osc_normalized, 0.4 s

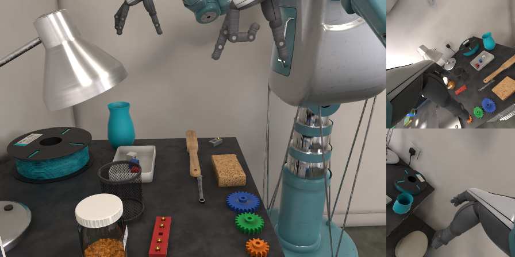R 566 6 309, 1 0 -100, 100 0 1, 96, tips 15 -12 123, 21 106 124, 4 106 125. L 331 460 316, 1 0 -100, -100 0 -1, 72, tips 15 12 123, 16 -105 124, 6 -44 74. Camera 457 1041 413, -4 -93 -38, -100 5 0

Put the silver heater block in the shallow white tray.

[0.004, 0.002, 0.078, 0.002, 0.016, 0.000, -1.00, 0.000, 0.000, 0.000, 0.000, 0.000, 0.000, 0.000, 0.000, 0.000, 0.002, 0.000, 0.083, 0.000, 0.016, 0.000, -0.49, 0.000, 0.000, 0.000, 0.000, 0.000, 0.000, 0.000, 0.000, 0.000]
